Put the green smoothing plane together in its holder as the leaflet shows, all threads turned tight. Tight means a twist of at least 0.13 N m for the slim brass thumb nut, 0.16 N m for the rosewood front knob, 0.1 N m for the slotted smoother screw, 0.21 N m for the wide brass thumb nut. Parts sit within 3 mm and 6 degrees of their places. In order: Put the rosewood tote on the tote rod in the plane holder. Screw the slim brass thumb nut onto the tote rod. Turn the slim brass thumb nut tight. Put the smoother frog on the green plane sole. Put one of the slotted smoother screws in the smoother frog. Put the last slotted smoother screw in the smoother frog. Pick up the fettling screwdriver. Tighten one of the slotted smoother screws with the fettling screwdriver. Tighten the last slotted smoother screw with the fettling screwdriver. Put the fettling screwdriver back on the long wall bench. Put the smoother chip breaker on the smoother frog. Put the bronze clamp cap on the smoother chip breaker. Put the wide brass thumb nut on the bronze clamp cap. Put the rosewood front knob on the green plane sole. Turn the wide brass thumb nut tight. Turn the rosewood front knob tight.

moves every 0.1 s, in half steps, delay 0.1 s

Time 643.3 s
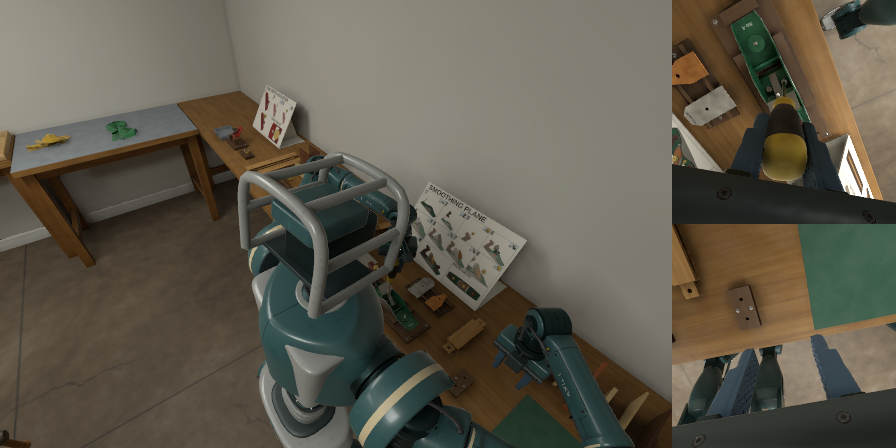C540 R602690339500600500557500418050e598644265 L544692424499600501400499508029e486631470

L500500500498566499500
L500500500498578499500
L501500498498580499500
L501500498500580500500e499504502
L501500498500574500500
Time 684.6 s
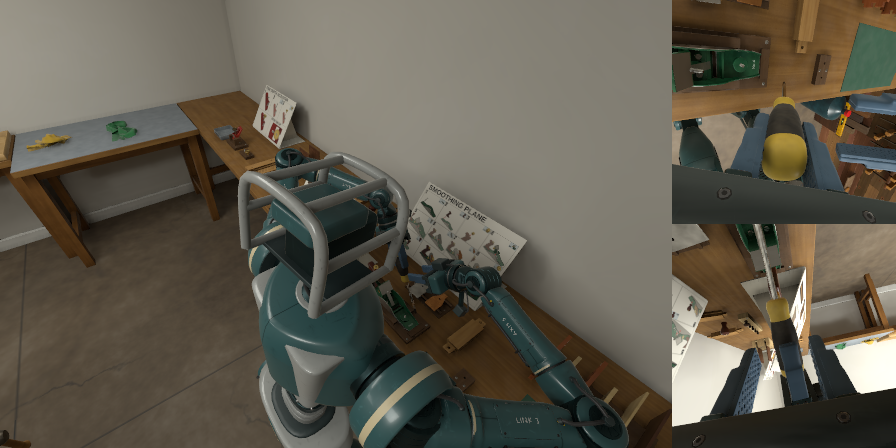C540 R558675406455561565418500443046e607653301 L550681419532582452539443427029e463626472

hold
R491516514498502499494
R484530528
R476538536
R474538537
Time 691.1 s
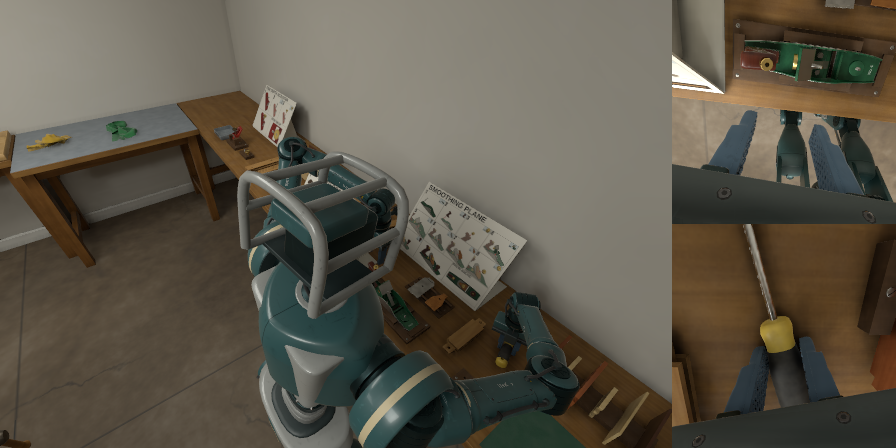C540 R636740382510599493577488437030e603660322 L531687433500600500549500413050e467615469

hold
hold
hold
R500490500
R497472501
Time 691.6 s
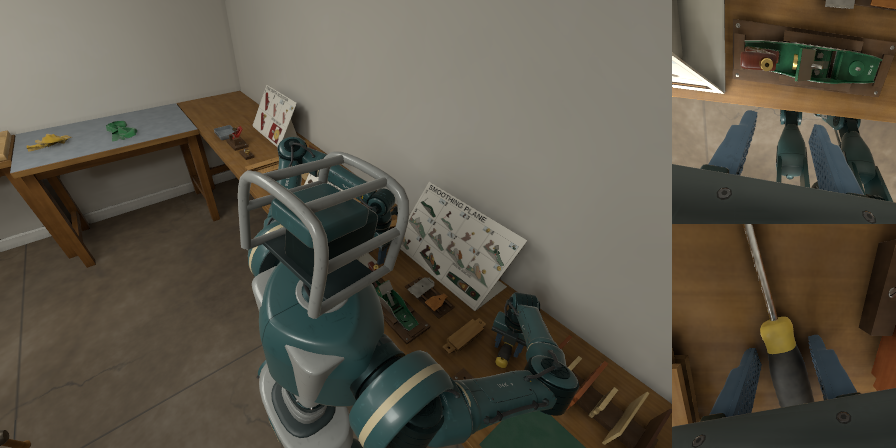C540 R636740382510599493577488437046e603660322 L531687433500600500549500413050e467615469

R495454502
R494442504
R496446505
R497460503
R496476501
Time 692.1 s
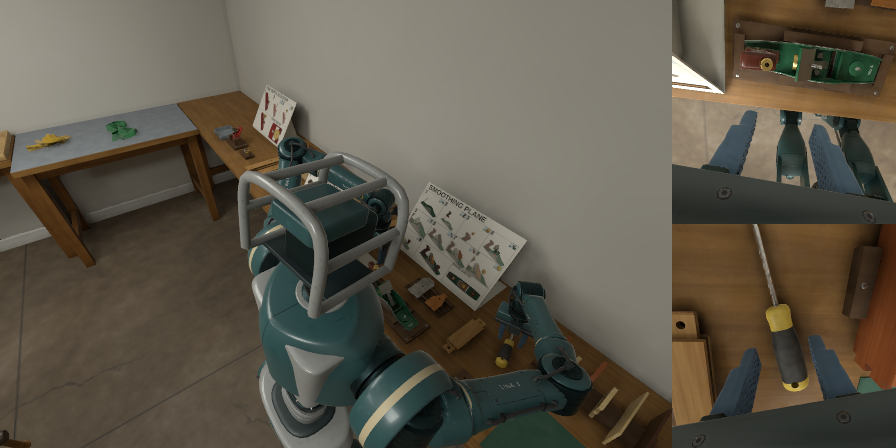C540 R635726383510599493577488437046e605653319 L531687433500600500549500413050e467615469

hold
R500498500
hold
hold
L500478500
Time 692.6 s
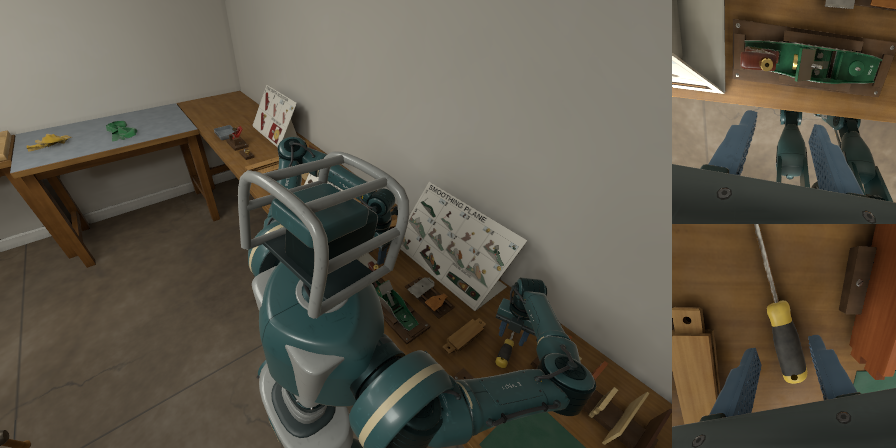C540 R635725383510599493577488437046e605653319 L531687433500600500549500413050e467615469

L500456500
L500452500
L500462500
L500480500501500503500
L500494500
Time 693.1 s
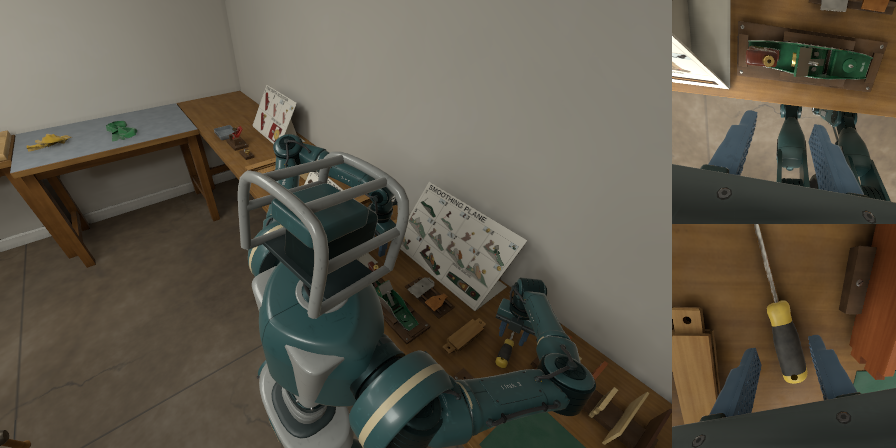C540 R635725383510599493577488437046e605653319 L531677433501600500549500413050e465612468

hold
hold
B500501500
B499506500
B499513501
B499519501
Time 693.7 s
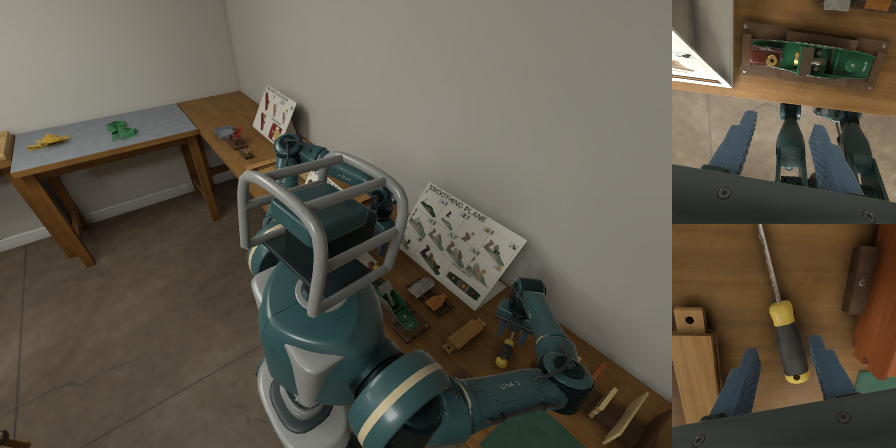C540 R634725384510599493577488437046e604653320 L530677434499600501549501413050e465612468

B499524501
B499529501
B499532502
B499533502
B499534502
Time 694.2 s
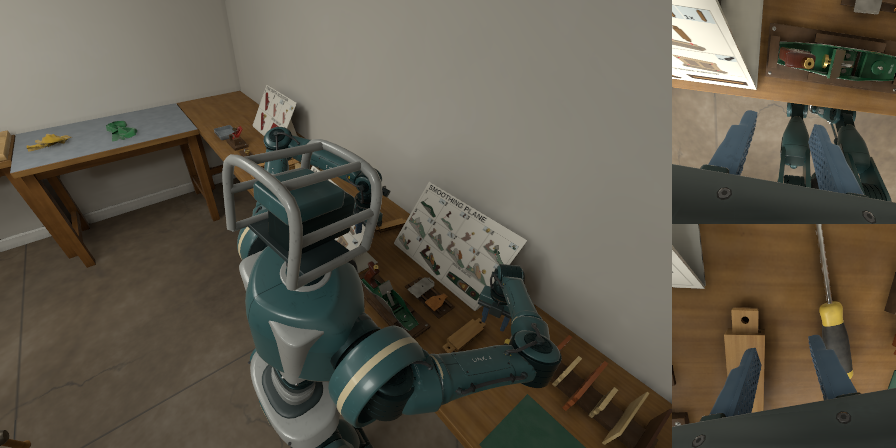C540 R625725397510599493577488438046e596653331 L520677447499600501549501413050e456612479

B499533501
B499531501
B499528501
B499523501
B499518501
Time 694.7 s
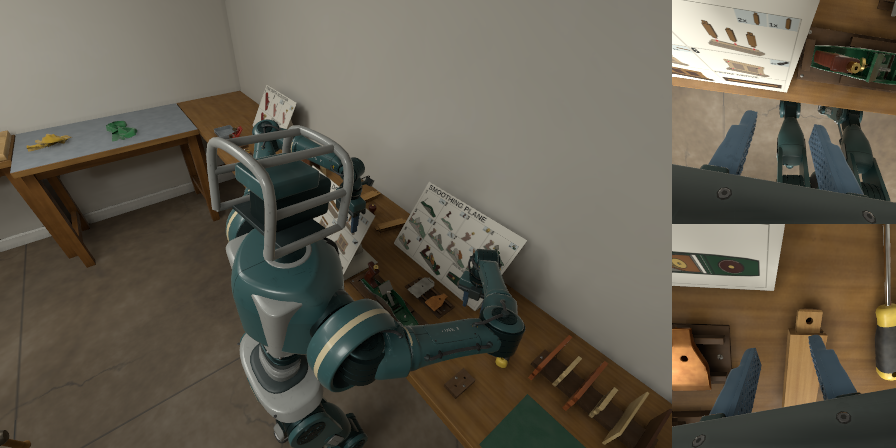C540 R614725412510599493578488438046e586653346 L510677461500600500550501413050e445612493

B499512501
hold
hold
hold
hold
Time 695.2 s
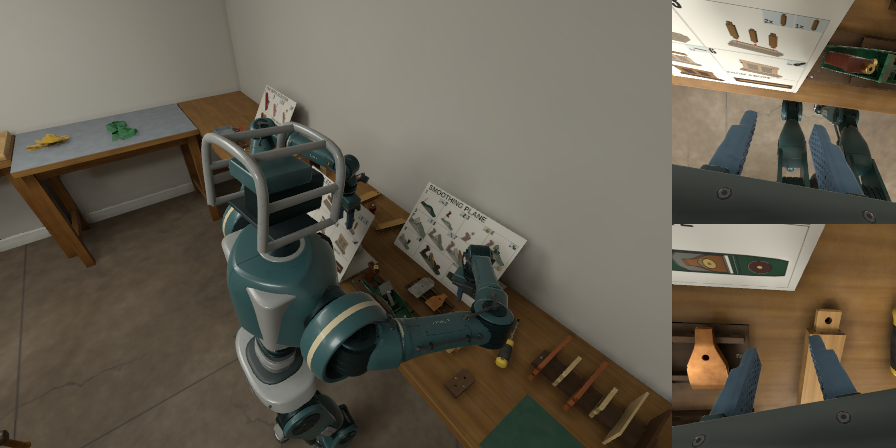C540 R612725415510599493578488438046e583653350 L507677464499600501550501413050e441612497

hold
hold
hold
R490498511504536499518
R477496522507570498500
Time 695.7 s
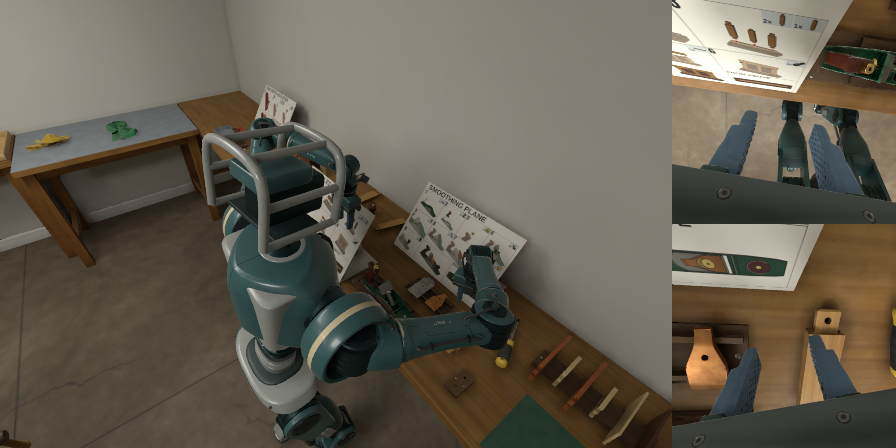C540 R611725415510599493576488436046e583653351 L507677464499600501550501413050e441612497

R472496526508582496500
R473496527508584496500
R474496525509586499500
R474496525509586499500
R474496525507584498500
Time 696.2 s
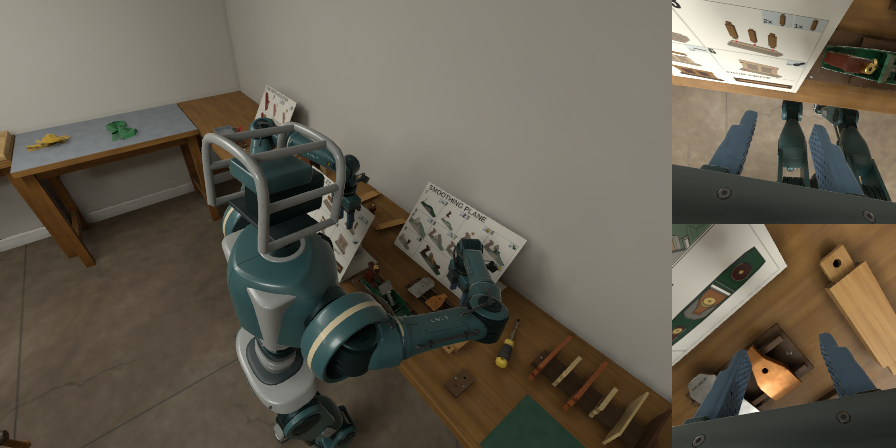C540 R604724422507600495507494400064e581654355 L507677464499600501550501413050e441612497

R473494527507584498500
R473494527506584500500
R472496524506584500500
R472496524504584499500
R473496527504584499500
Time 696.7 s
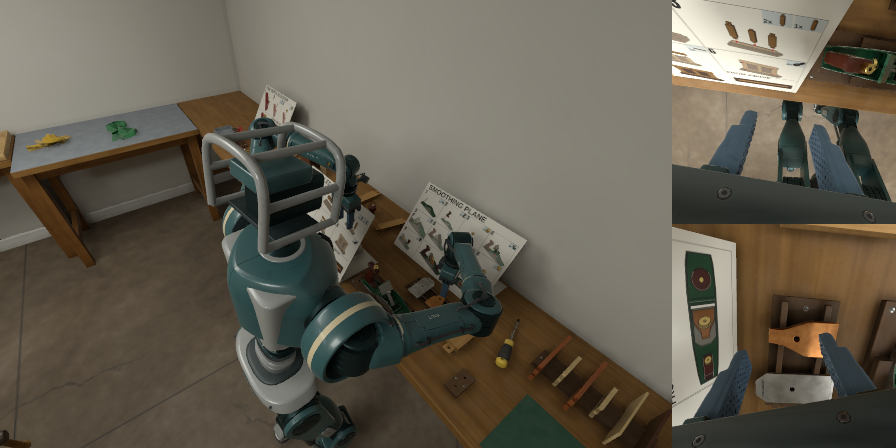C540 R596722430505600496428501431064e579655360 L507677464499600501550501413050e441612498

R473496527504586499500
R474496525504586499500
R474496525504584501500
R474496525504584501500
R474494525504584501500
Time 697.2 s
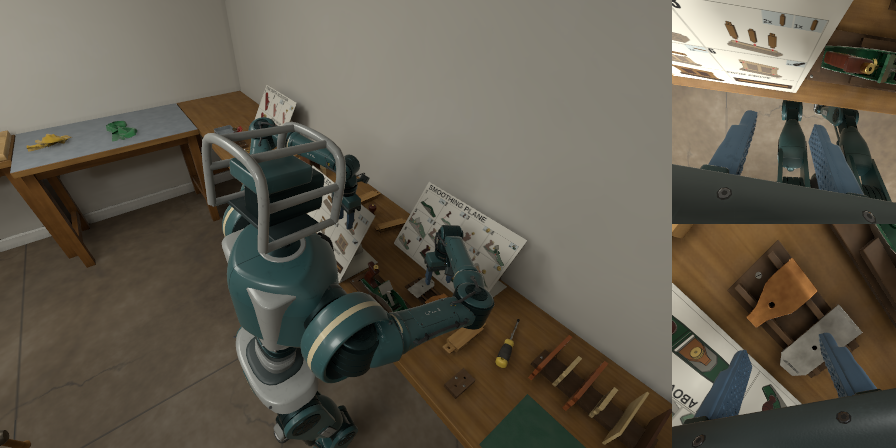C540 R590721437503600498400502496064e577656364 L507677464499600501550501413050e441612498

R473494527504584501500
R473496527502584501500
R474498525501582503500
R478508520501570503500
R485522514500552500500
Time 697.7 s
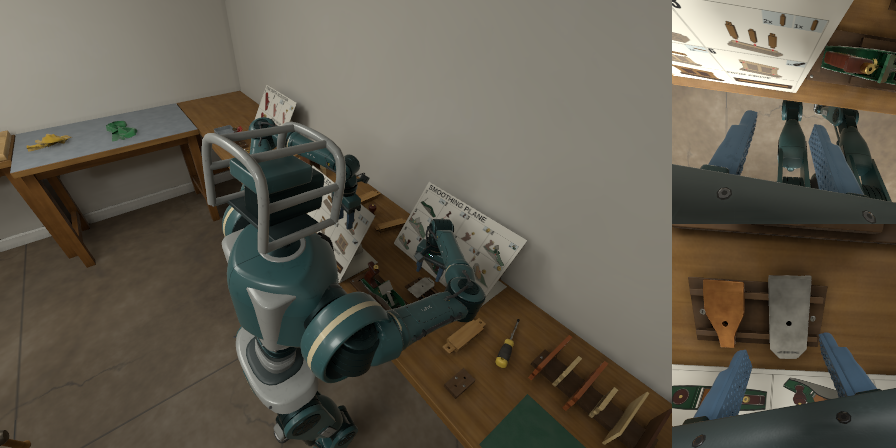C540 R583721444500600500426500568064e574657370 L507677464499600501550501413050e441612497

R491532507500528500500
R497534503
R500522500
R500508500
hold
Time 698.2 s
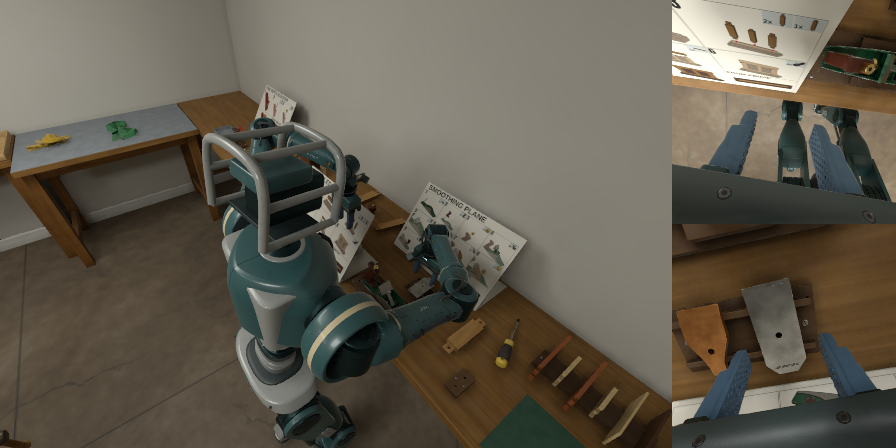C540 R581727445500600500440500580064e572661372 L507677464499600501550501413050e441612497

hold
R506522496502500501496
R509544493503498499500
R506552494
R503544499
R499524502
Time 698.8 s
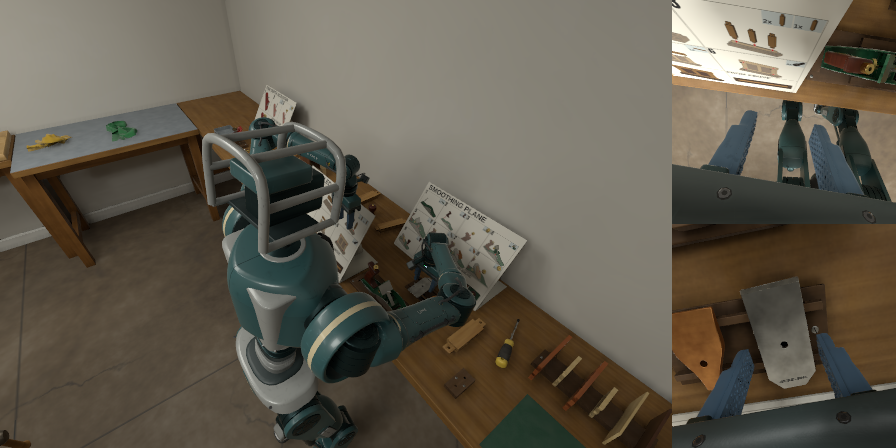C540 R582737444500600501439500579060e571665372 L507677464499600501550501413050e441612497

R500508500
R500500500
hold
R500500500500500500460
R500500500500500500460
R500500500500500500460
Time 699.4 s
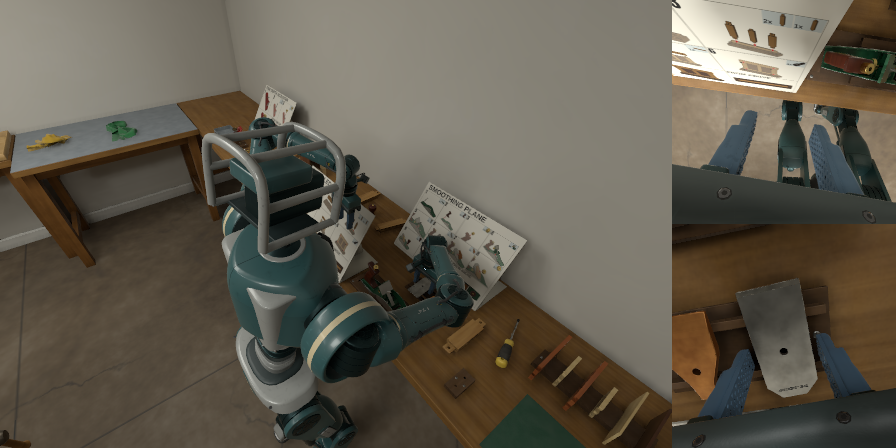C540 R582738444500600501439500579055e571666372 L507677464499600501550501413050e441612497

R500500500500500500490
R500500500500500500490
R500500500500500500490
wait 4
R500474500
R498450499500498500500
R491442495507484505500
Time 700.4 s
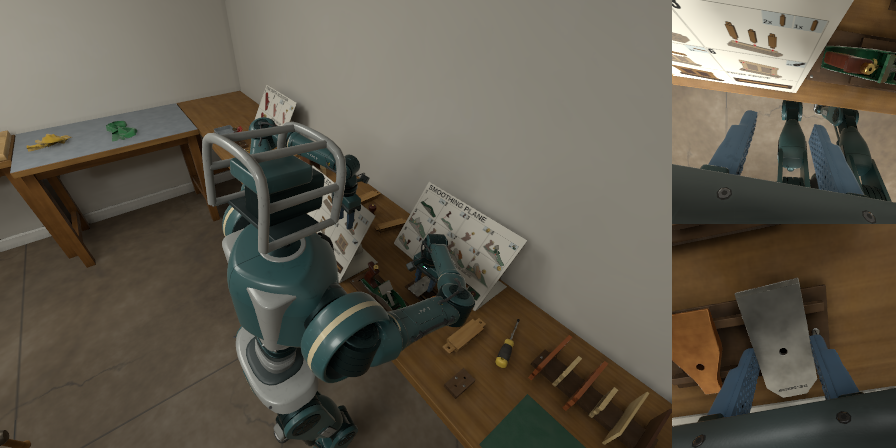C540 R582735444501600501439500579048e571665372 L507677464499600501550501413050e441612497

R482448491516464510500
R473456486527444514500
R466464483536432513500
R464466483541428510500
R464464483542428507500
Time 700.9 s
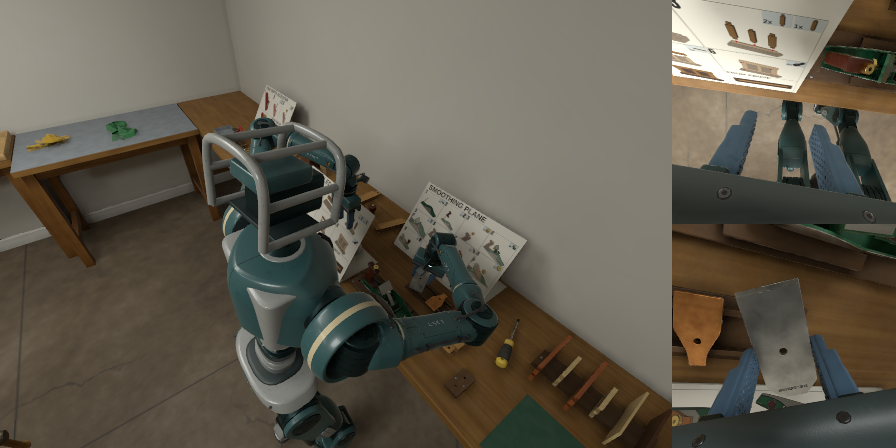C540 R576722441487597521411480541048e579662358 L507677464499600500550501413050e441612498

R464464483546430502500
R464464483550432497500
R464464483554434492500
R464462483557438490500
R468466482553446489500
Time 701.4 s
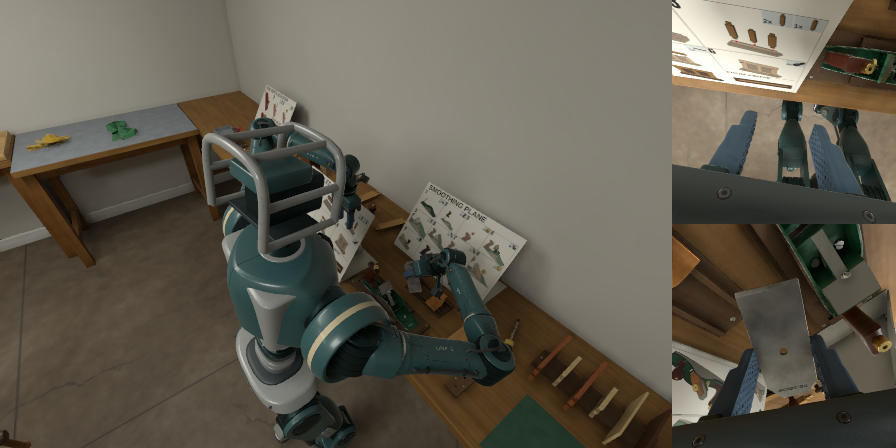C540 R565712436468582548407482468048e581667338 L507677464499600500550501413050e441612498

R474472484545456486500
R484482492527474490500
hold
hold
hold
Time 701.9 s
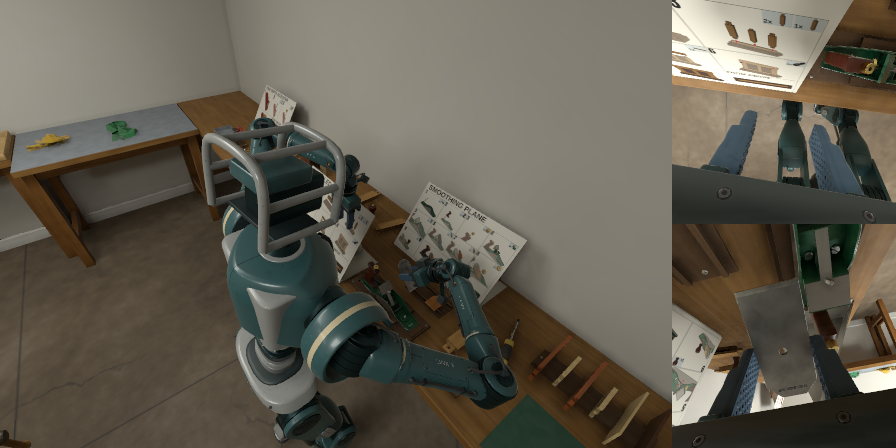C540 R561707434459571558419501442048e580671327 L507677464499600500550501413050e441612497

R488516487
R471532475501502503500
R460544464
R457548461499502502500
R463542468500502500500
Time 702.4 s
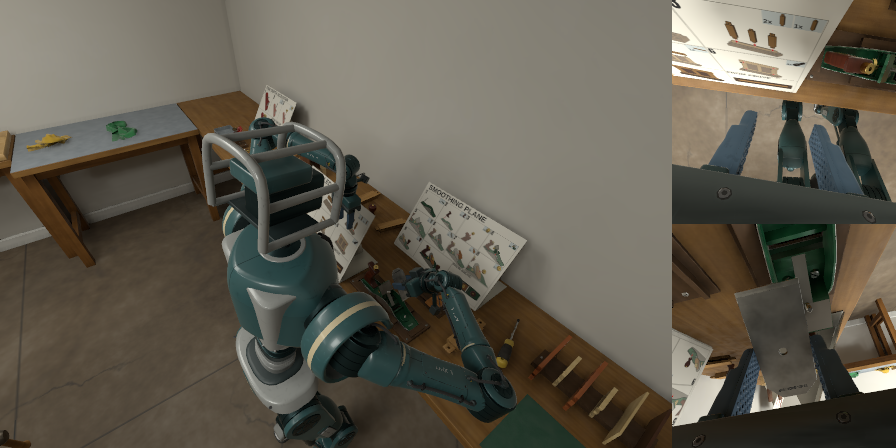C540 R554715428459570559418500443048e578674322 L507677464499600501550501413050e441612497

R474528478500502500500
R487512489e499498491
hold
R500500500
hold
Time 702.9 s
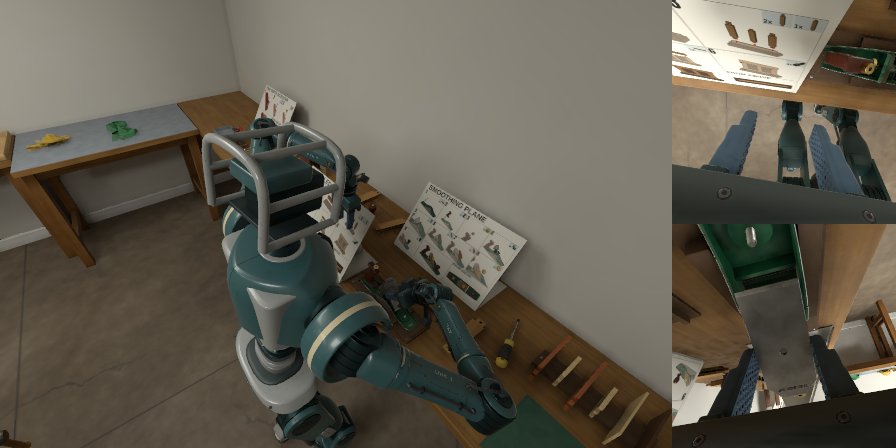C540 R549720424460570559417500444048e577675318 L507677464499600501550501413050e441612498

R499500502
R495508507
R489516513
R489514513
R493510508
R496508505
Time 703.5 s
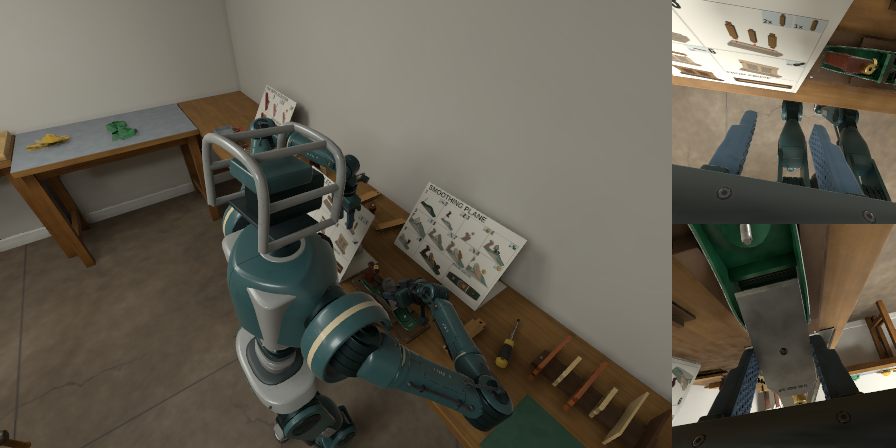C540 R548723426460570559417500444048e576677320 L507677464499600501550501413050e441612497

R495508507
hold
hold
hold
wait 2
R497504503
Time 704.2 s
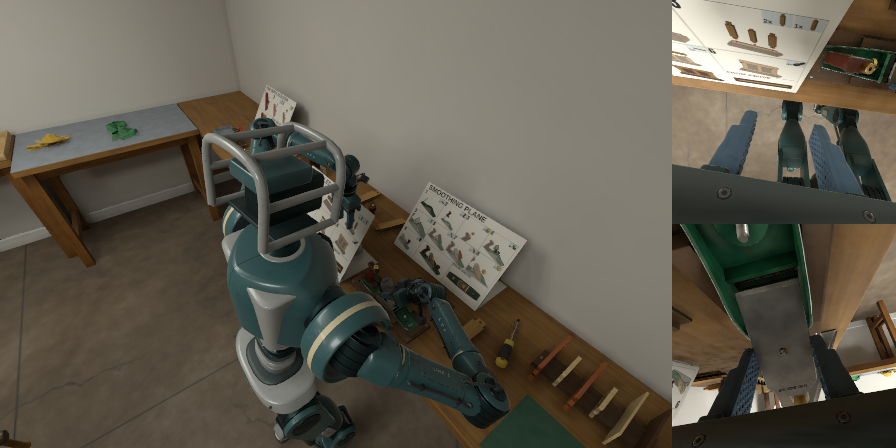C540 R547724428460570559417500444048e576678321 L507677464499600501550501413050e441612497

R495510507
R494512511
R495510509
R498506506
hold
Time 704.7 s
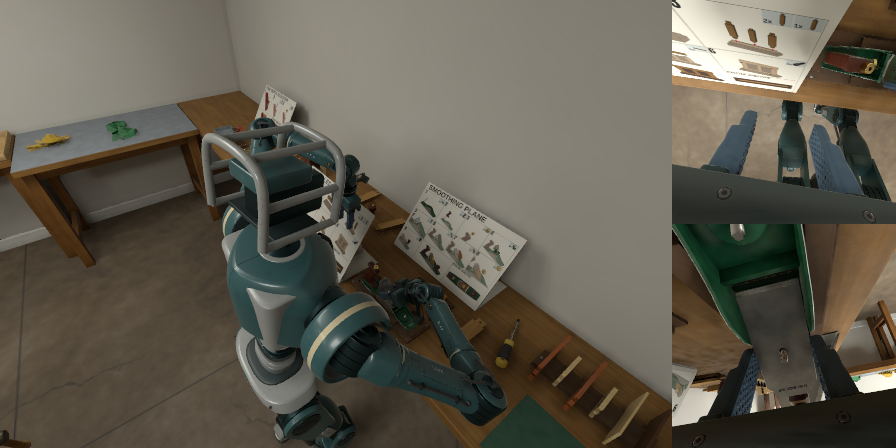C540 R546726429460570559417500444048e576679323 L507677464500600501550501413050e441612498

hold
R499506504498500499510
R499506504498500499508
hold
hold
R498498499
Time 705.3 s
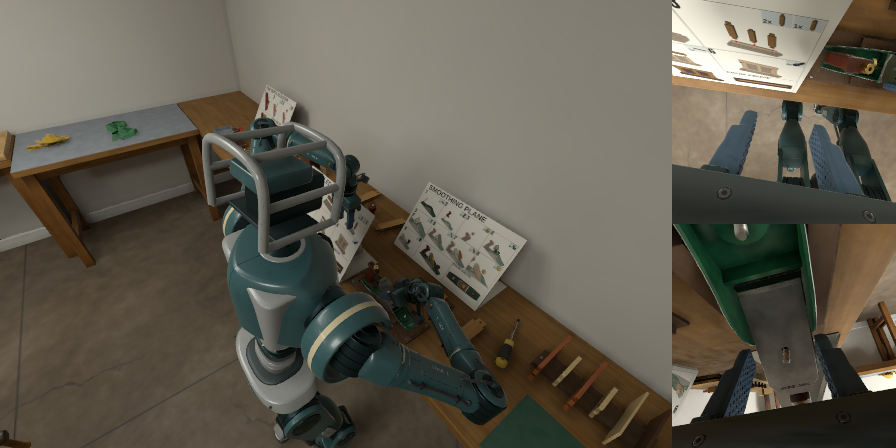C540 R546727429460570559417500444056e576679324 L507677464499600501550501413050e441612498

R510480484
R521466471
R522464469
R518470474
R509482486
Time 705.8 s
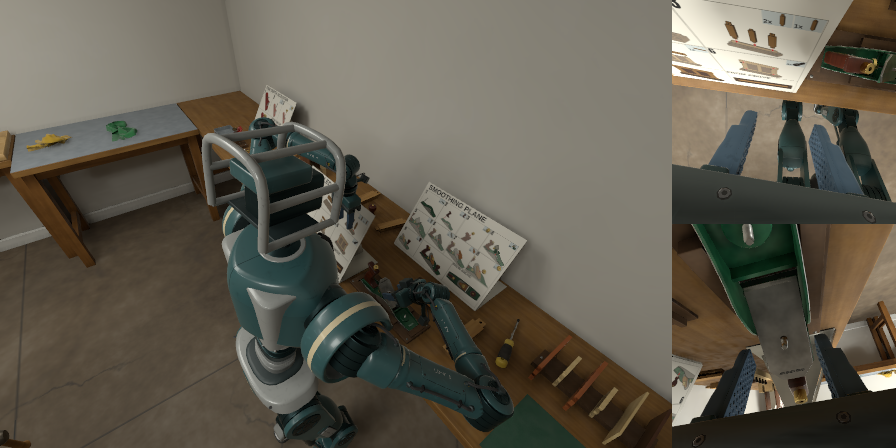C540 R549721425460570559417500444056e576676319 L507677464499600501550501413050e441612498

R503494497
hold
hold
R524502504499480485504
R549504507496460469500
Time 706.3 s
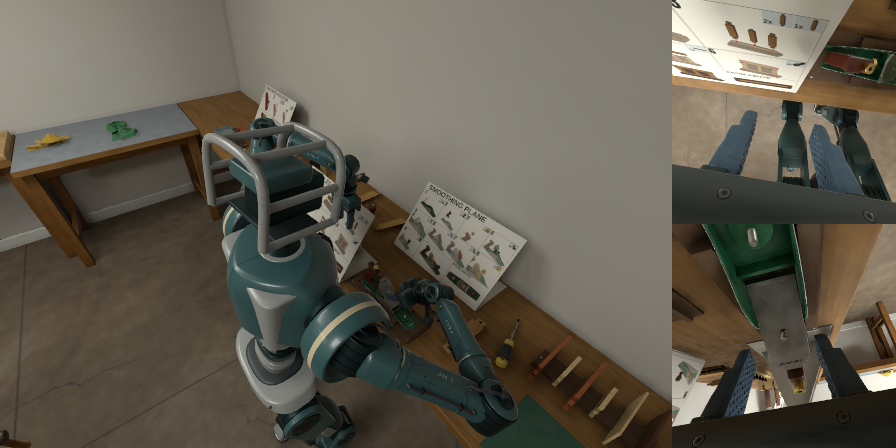C540 R550719423460571558418501442056e577674317 L507677464499600501550501413050e441612498

R564504510493446459500
R573506511492436457500
R577504511491430459500
R577502511490428462500
R577502511488426468500
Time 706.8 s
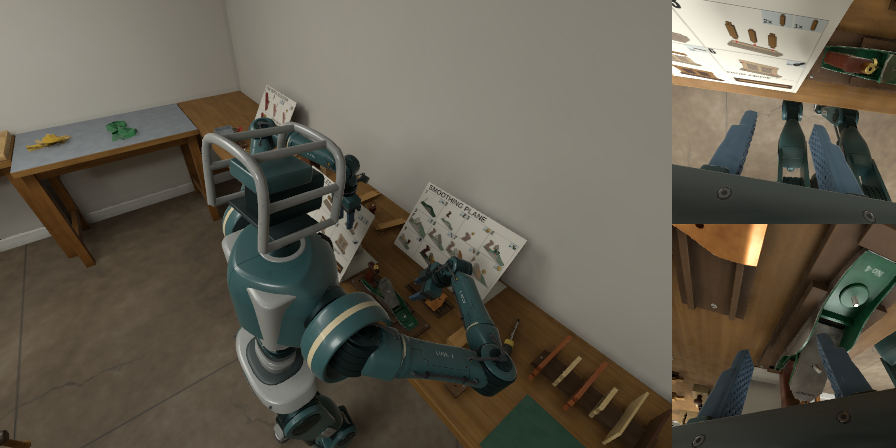C540 R570720426464589530467518407060e581669333 L507677464499600501550501413050e441612497

R579502511489424473500
R579502511487422478500
R575504510485424482500
R563514508485434488500
R546524502488450492500
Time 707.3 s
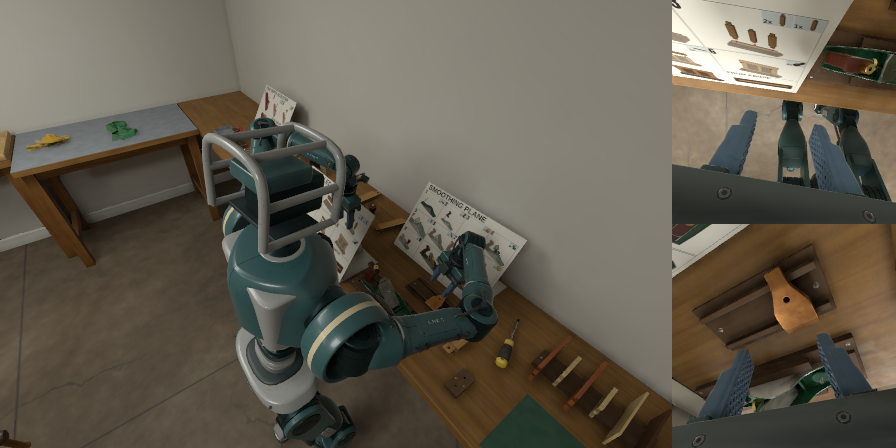C540 R590721428474596495538505408060e579660359 L507677464499600501550501413050e441612497

R522532497493472495500
R501534496499490497500
R497524497
hold
hold
